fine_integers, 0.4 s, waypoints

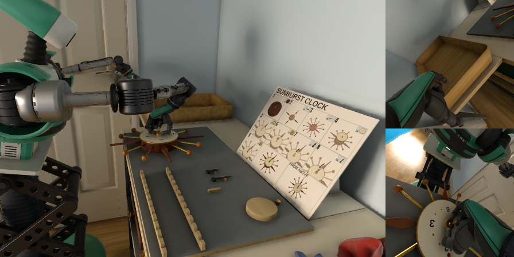R 479 10 56, 0 -1 -100, -92 39 0, 10, tips 18 28 107, 18 63 108, 6 44 67, -10 40 59, -21 40 53. L 463 493 96, -1 0 -100, -97 26 1, 62, tips 15 6 124, 15 -99 125, 6 -43 74, -10 -40 66, -22 -39 60. Base. Camera 291 -984 457, 30 89 -34, 95 -30 3
47928,1033,5632,17352,-26146,127,1019,1756,2828,10674,1768,6309,10788,649,4385,6665,-990,4045,5942,-2123,3960,5337,46336,49267,9579,19116,-24902,-108,6196,1483,590,12413,1514,-9864,12486,647,-4348,7434,-1009,-4012,6578,-2173,-3883,5956,0,0,0

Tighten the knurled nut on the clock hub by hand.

48130,852,5448,4470,-31114,164,0,1742,3470,10378,1944,5357,10393,649,4485,6332,-989,4222,5612,-2103,4013,5206,46345,49232,9601,19120,-24907,-119,6206,1543,524,12431,1518,-9881,12483,567,-4359,7463,-1014,-4004,6579,-2147,-3880,5951,-2,-1,-2
